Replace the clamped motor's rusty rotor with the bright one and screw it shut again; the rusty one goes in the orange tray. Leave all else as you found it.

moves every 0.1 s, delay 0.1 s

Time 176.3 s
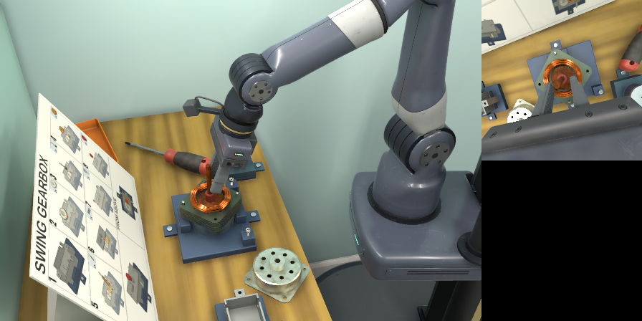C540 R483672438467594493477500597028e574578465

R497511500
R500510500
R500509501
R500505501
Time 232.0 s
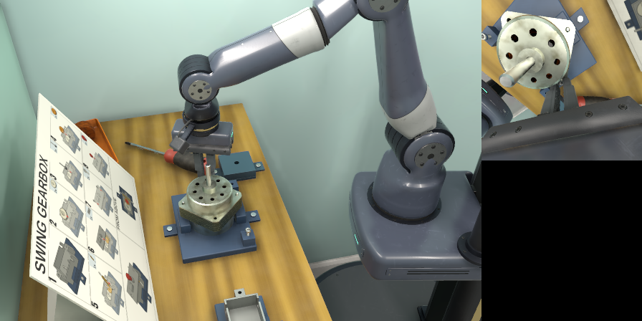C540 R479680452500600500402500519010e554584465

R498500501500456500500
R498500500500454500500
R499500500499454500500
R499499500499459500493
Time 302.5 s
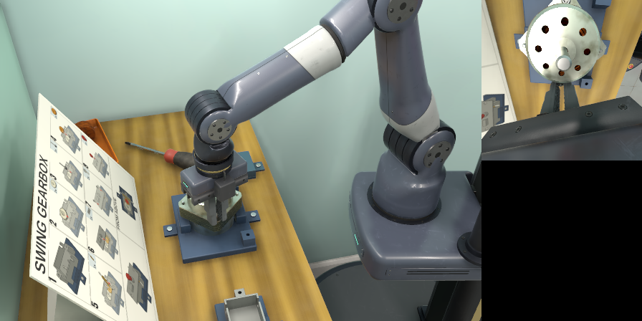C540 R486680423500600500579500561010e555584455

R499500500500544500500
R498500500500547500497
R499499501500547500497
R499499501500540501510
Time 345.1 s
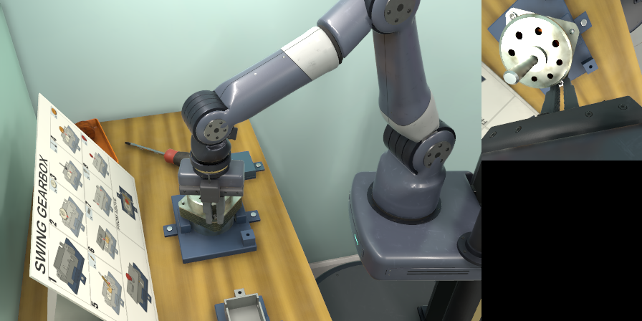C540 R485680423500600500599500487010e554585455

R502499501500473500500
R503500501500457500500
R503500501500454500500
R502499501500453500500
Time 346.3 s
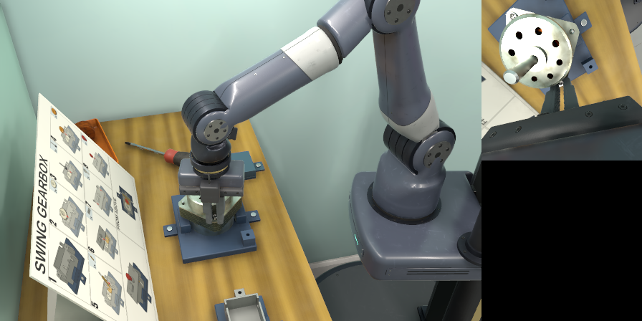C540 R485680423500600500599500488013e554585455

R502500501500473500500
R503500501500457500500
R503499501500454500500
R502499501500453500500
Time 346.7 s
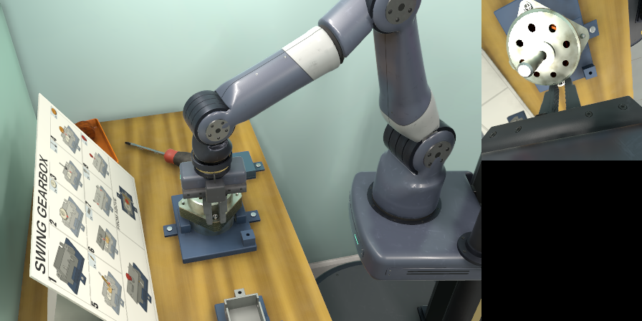C540 R486680423500600500597500525014e555584455

R502499502500460499493
R501499501500492500500
R499499500500527500500
R499499500500543500500
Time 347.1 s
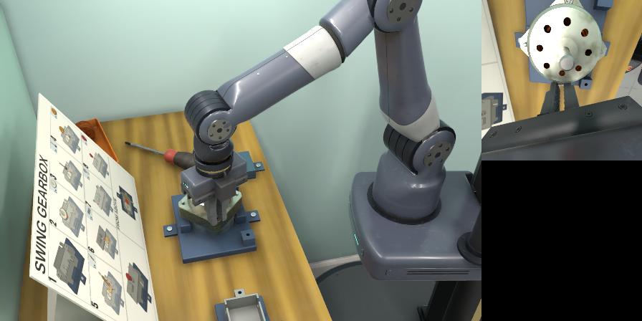C540 R486680423500600501585500553010e555584455

R498499500500547501500
R499499501500546501496
R499499501500540501510
R501499501500508500504
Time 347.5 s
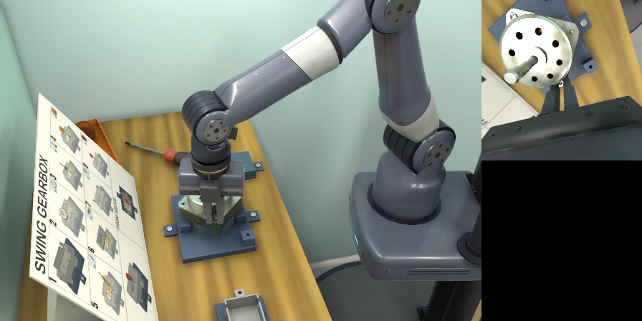C540 R485680423500600500599500488010e554585455

R502499501500474500500
R502500501499457500500
R503500501499453500500
R503499501500453500500
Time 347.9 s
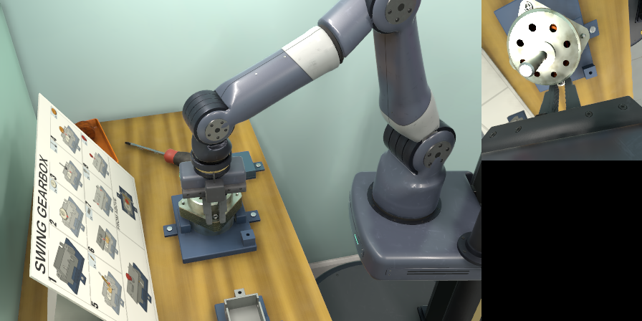C540 R485680423500600500597500525014e555584455

R502499501500460500493
R501499501500491500500
R499500500500527500500
R498500500500544500500
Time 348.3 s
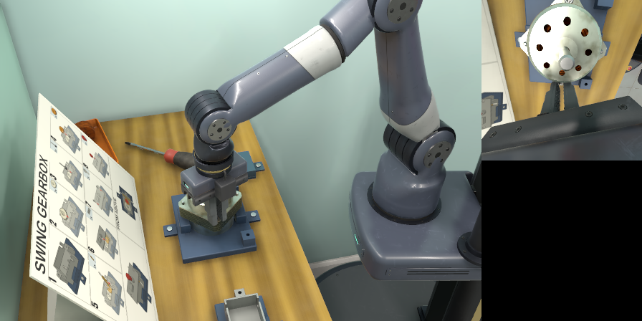C540 R486680423500600500585500553010e555584455

R498500501500546500497
R498499501500547501497
R499499501500543501497
R500499501500527500500
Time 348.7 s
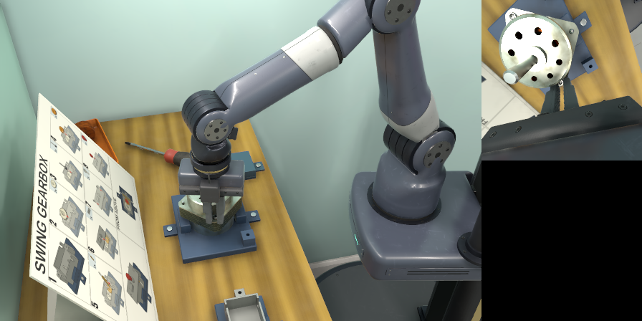C540 R485680423500600500599500487010e554585455

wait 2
R501499501500500500497
R501499501500500500497
R501499501500500500497
R501499501500500500497
R501499501500500500497
R501499501500500500497
R501499501500497500510
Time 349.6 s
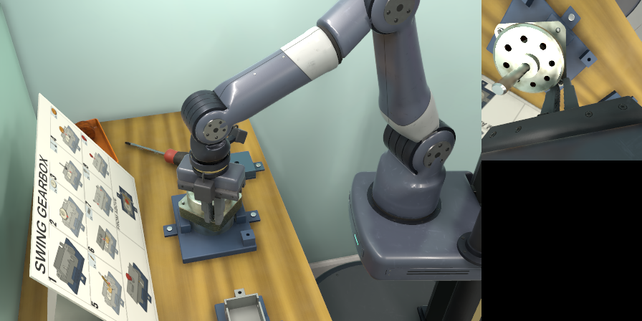C540 R485680423500600500596500471010e554585455

R502499501500480500504
R502499501500463500500
R503500501500455500500
R503500501500453500500
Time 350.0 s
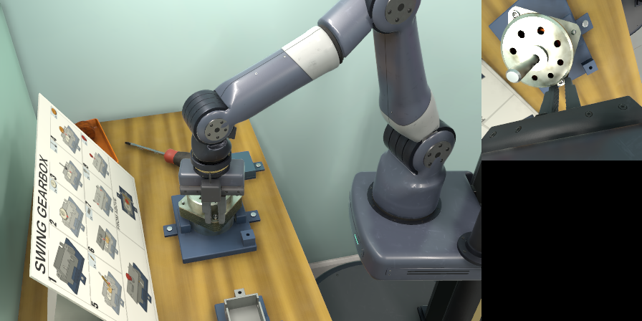C540 R485680423500600500600500508014e555584455

R502499502500453500500
R502499502500460499493
R501499501500493500500
R499499500500527500500
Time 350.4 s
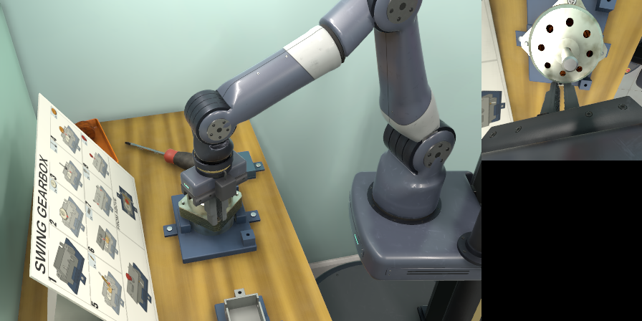C540 R486680423500600500578500562010e555584455

R499499500500544500500
R499499500500546501496
R499499501500546501500
R499499501500540501510
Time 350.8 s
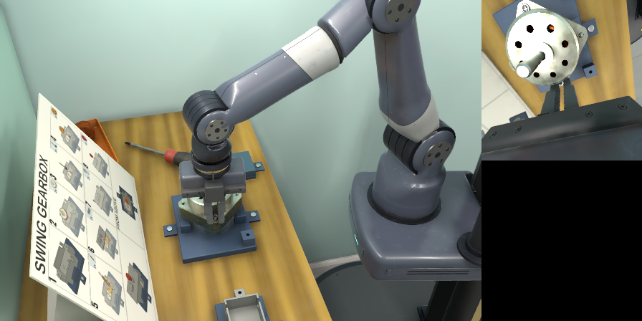C540 R485680423500600500600500504010e555584455

R501499501500508500504
R502499501500474500500
R502500501500457500500
R503500501500453500500
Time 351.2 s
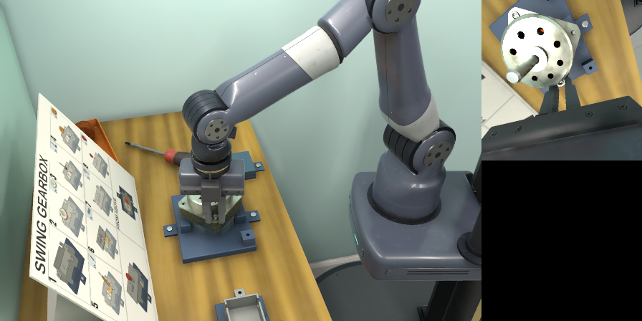C540 R485680423500600500600500507014e555584455

R503499501500454499500
R502499501499459499493
R500500501499492500500
R499500500500527501500
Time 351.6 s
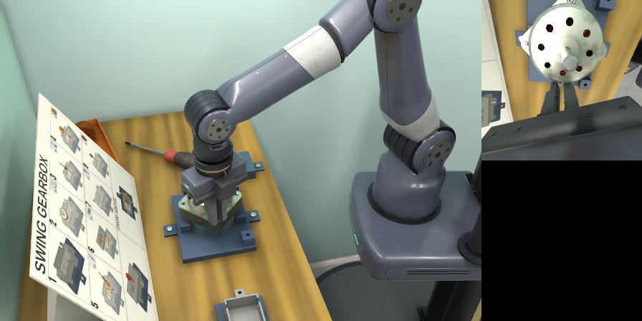C540 R486680423500600500578500562010e555584455

R498500500501544501500
R498500501500546500497
R499500501500546500497
R499500501500541501510
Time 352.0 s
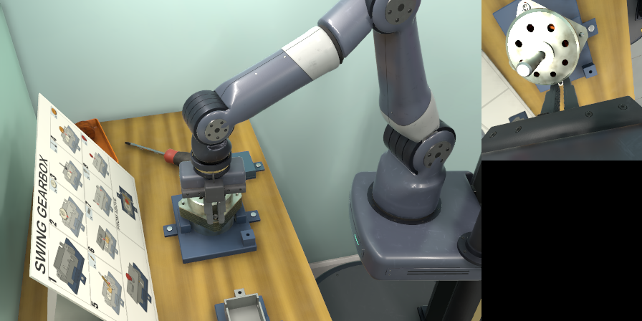C540 R485680423500600500600500504010e555584455

R501500501500508500504
R502500501500473500500
R502499501500457500500
R503499501500453500500
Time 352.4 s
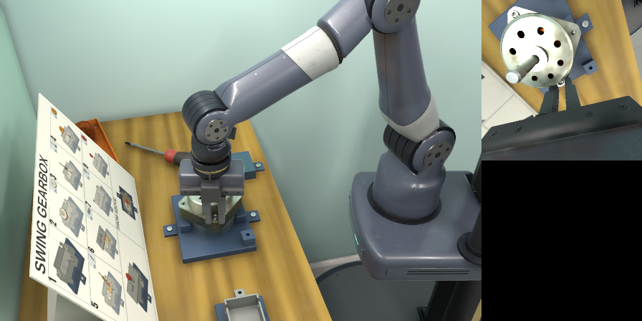C540 R485680423500600500600500508014e554585455

R503499502500454500500
R502499502500460500493
R500499501500492500500
R499499500500526500500
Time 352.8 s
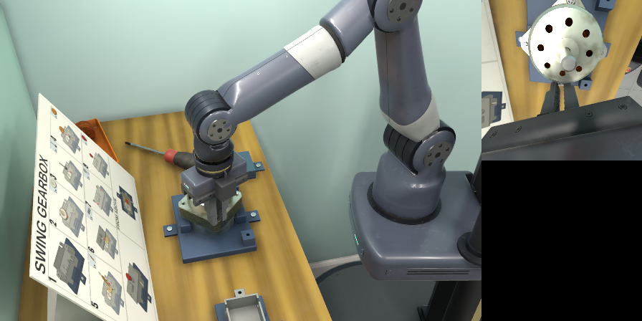C540 R486680423500600500579500561010e555584455

R499499500500543500500
R499499500500546500496
R499499501500546501500
R499499501500540501510
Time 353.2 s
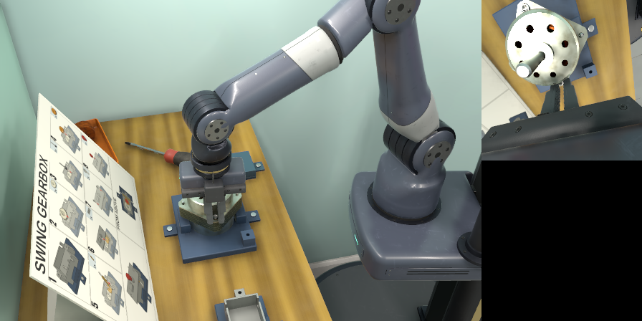C540 R485680423500600500600500504010e555584455

R501499501500508500504
R502499501500473500500
R503500501500456500500
R503500501500453500500
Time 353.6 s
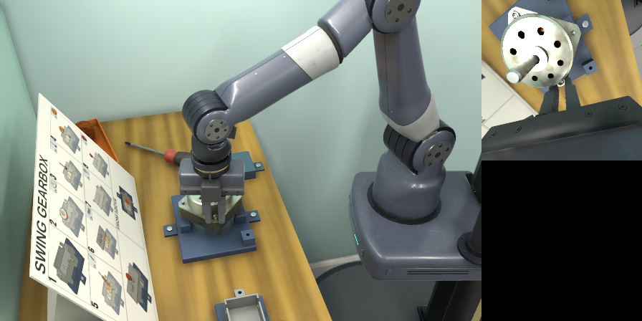C540 R485680423500600500600500508014e555584455

R502499501500454500500
R502499501499461500493
R501499501500492500500
R499499500500526500500
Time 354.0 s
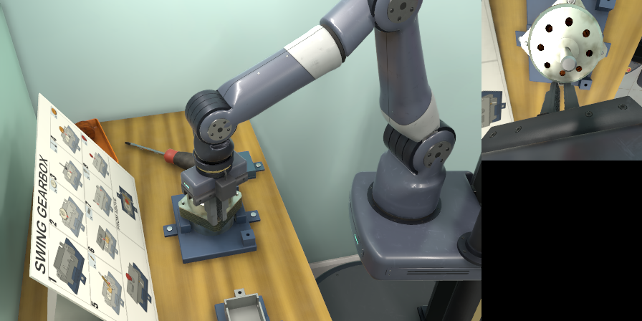C540 R486680423500600500579500561010e555584455

R499499500500543500500
R498499500500547500497
R499499501500546500497
R499499501500541501504
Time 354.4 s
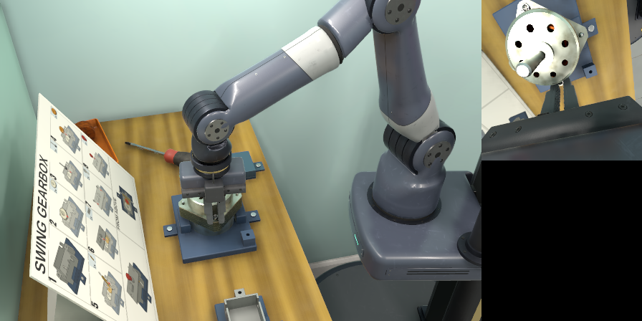C540 R485680423500600500600500504010e555584455

R501499501500509500500
R502499501500473500500
R502500501500457500500
R503500501500454500500
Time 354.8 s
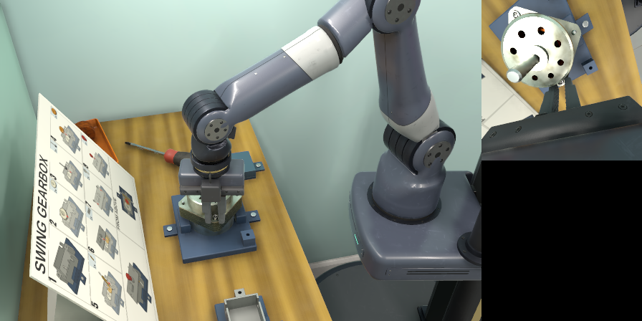C540 R485680423500600500600500507014e555584455

R503499501500453500500
R502499502500459500493
R501499501500492500500
R499499500500527500500
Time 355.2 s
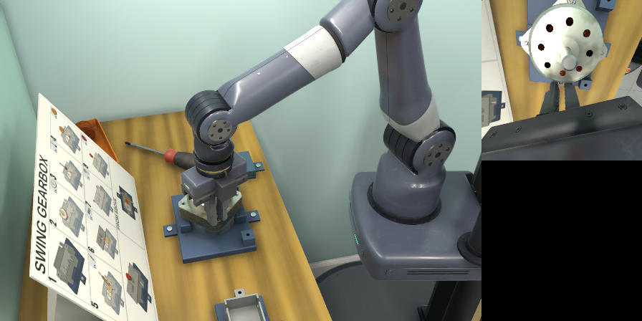C540 R486680423499600501579500562010e555584455

R499499500500544500500
R498499500500547500500
R499499501500546500496
R499499501500541501510
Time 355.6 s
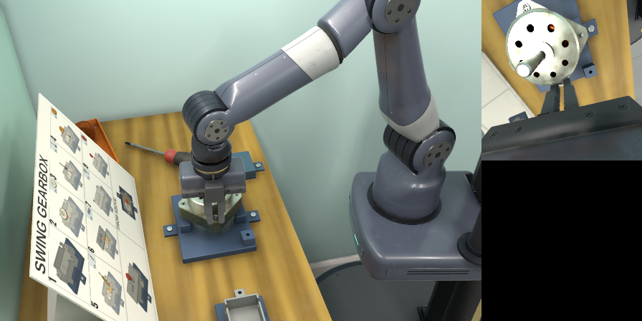C540 R485680423500600500600500504010e555585455

R501499501500508501504
R502499501500473500500
R503500501500456500500
R503500501499453500500
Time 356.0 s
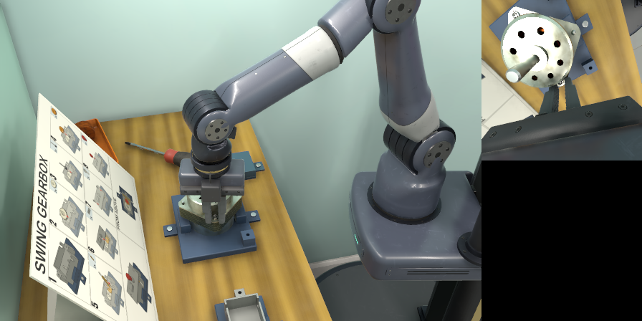C540 R485680423500600500600500507014e555584455

R503499501499453499500
R501499502500460499493
R500499501500493500500
R499500500500527501500
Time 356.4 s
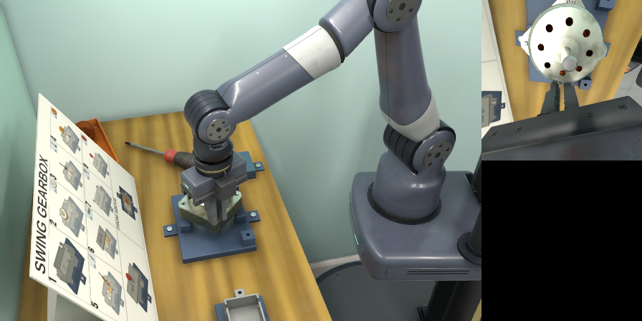C540 R486680423500600500579500561010e555584455

R498500500500543501500
R498500500500547500497
R499500501500546500497
R499500501500543501497
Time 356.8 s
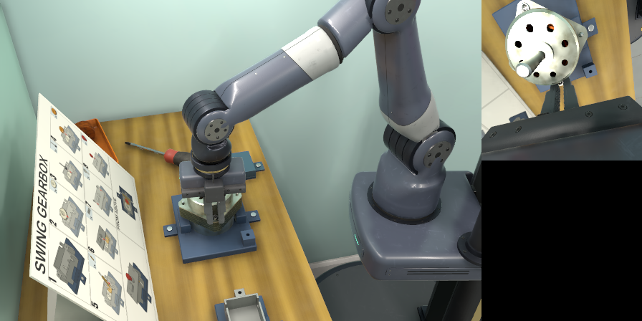C540 R485680423500600500600500504010e555584455

R500499501500528501500
hold
R501499501500501500497
R501499501500500500497
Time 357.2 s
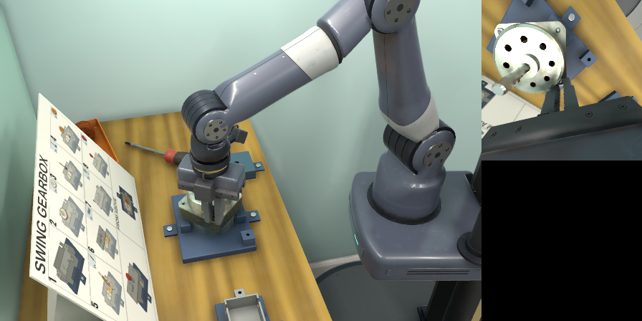C540 R485680423500600500596500471010e554585455

hold
R501499501500500500497
R501499501500500500497
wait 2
R502499501500480500504
R503499501500461500500
R503499501500454499500
R503500501500454499500
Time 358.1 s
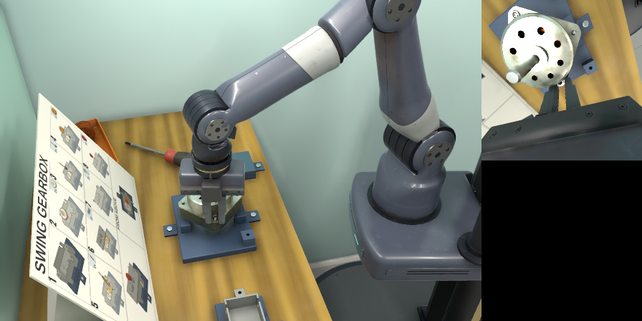C540 R485680423500600500600500508014e555584455

R502500501500454500500
R502499502500460500493
R501499501500493500500
R499499500500527500500
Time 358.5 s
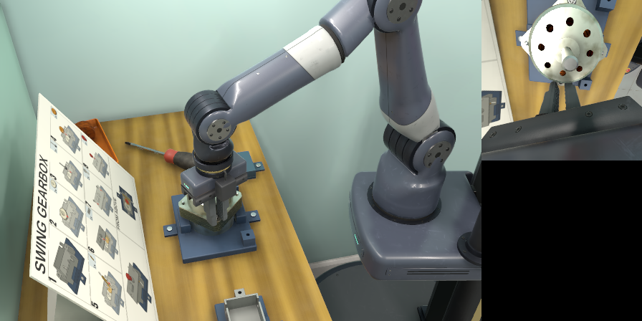C540 R486680423500600500579500562011e555584455

R499499500500543500500
R498499500500547501500
R498499501500547501497
R499499501500540501504
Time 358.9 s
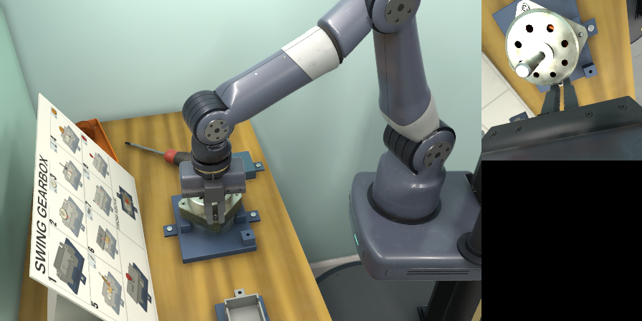C540 R485680423500600500600500504010e555584455

R501499501500508500500
R502500501500473500500
R502500501500456500500
R503499501500454500500
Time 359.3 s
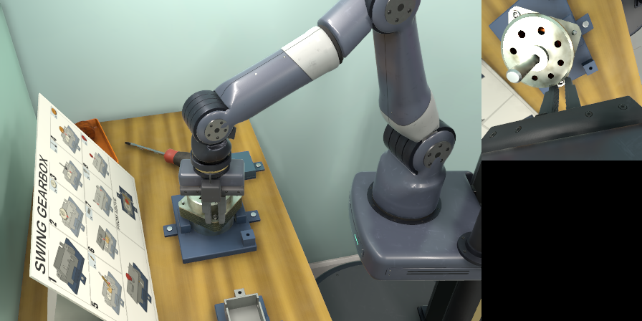C540 R485680423500600500600500508014e555584455

R503499501500454500500
R502499502499460500493
R500499501500493500500
R499499500500528500500
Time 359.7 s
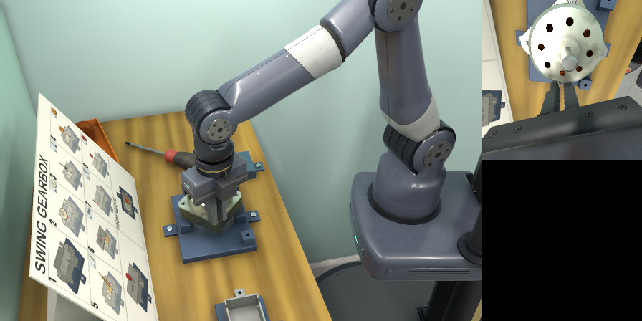C540 R486680423500600500579500562010e555584455

R498499500500543500500
R498499501500546500497
R498499501500547501497
R499499501500541501504
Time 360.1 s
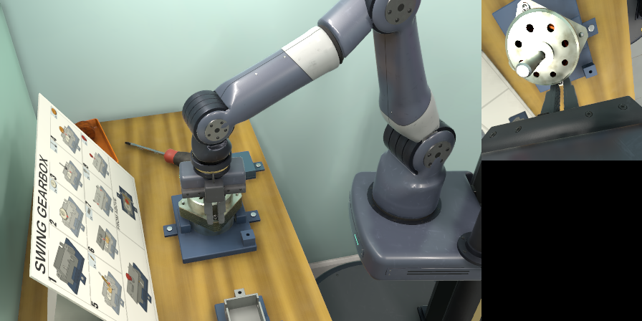C540 R485680423500600500600500504009e555584455

R501499501500508500500
R502499501500473500500
R502500501500456500500
R503500501500454500500
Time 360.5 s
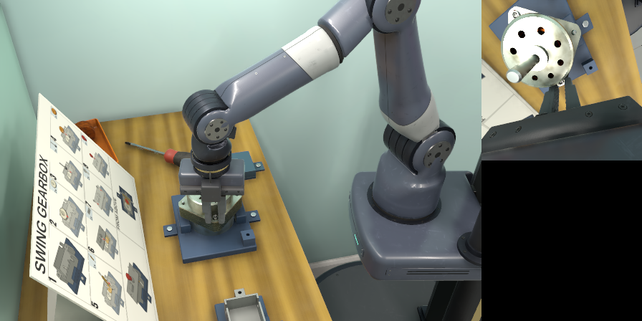C540 R485680423500600500600500507013e555584455

R503500501500453499500
R502499502500460499493
R501499501500492500500
R500499500500526501500
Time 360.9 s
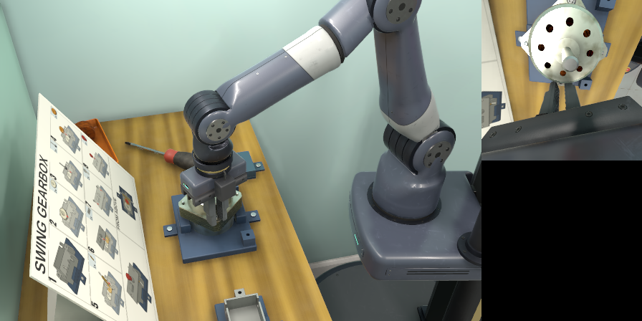C540 R486680423500600500579500561010e555584455

R499499500500543501500
R498499500500547500500
R498499501500547500497
R499499501500540501504
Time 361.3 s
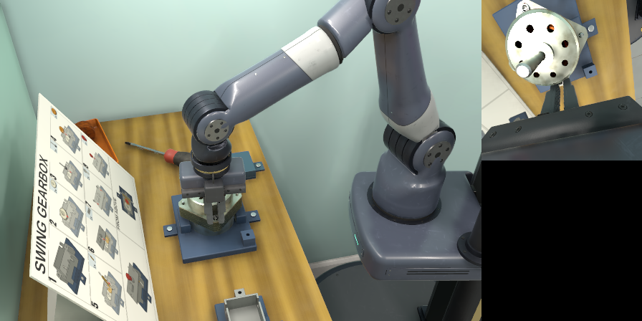C540 R485680423500600500600499504010e554585455

R500499501500508501500
R502499500500473500500
R503500501500457500500
R503500501500453500500
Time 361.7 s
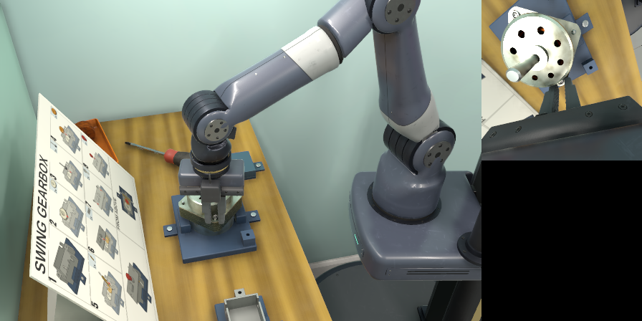C540 R485680423500600500600500507014e554585455

R503499502499453499500
R502499502499460499493
R501499501500493500500
R499499500500527501500
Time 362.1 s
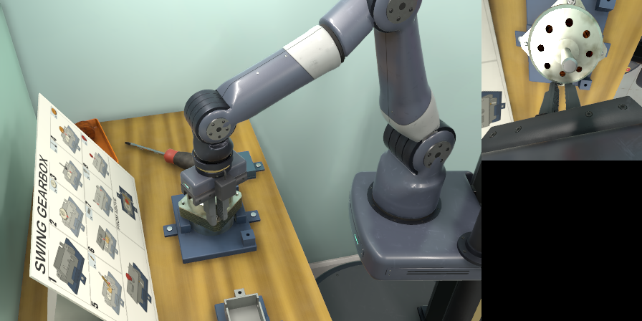C540 R486680423500600500579500562011e555584455

R499499500500543500500
R499499500500547500500
R499499500500547501497
R499499501500541501504
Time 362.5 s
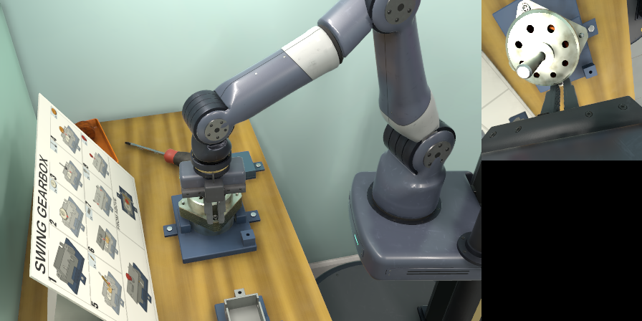C540 R485680423500600500600500504010e555584455

R500499501500508500500
R502500501500472500500
R503500500500456500500
R503499501500453500500
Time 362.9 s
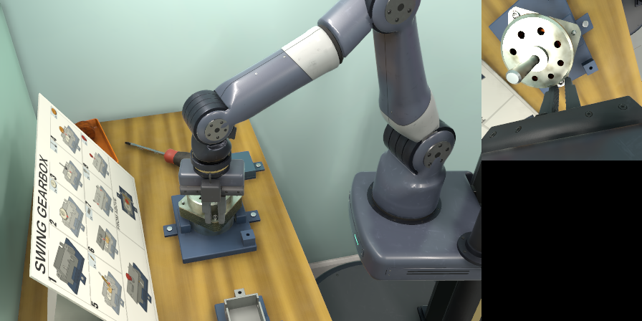C540 R485680423500600500600500507014e555584455

R502499502500453499500
R502499502500460499493
R501499501500492500500
R500499500500527501500
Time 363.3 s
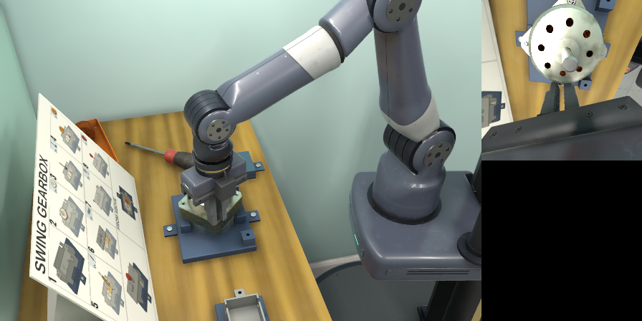C540 R486680423500600500578500562010e555584455

R499499500500544501500
R499499500500547500497
R499500500500547500497
R499500501500541500504
